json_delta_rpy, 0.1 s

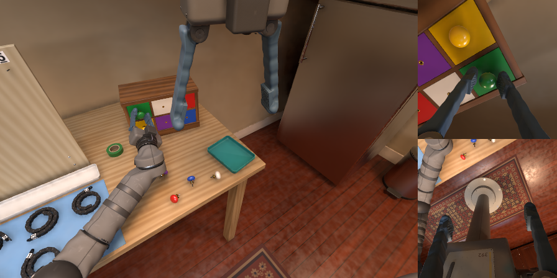R 327 -94 1255, 0 0 -100, 5 -100 0, 124. L 761 99 949, 99 13 1, -10 76 64, 34. Camera 100 -18 1430, 70 -16 -70, -22 -98 0

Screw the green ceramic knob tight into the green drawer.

{}
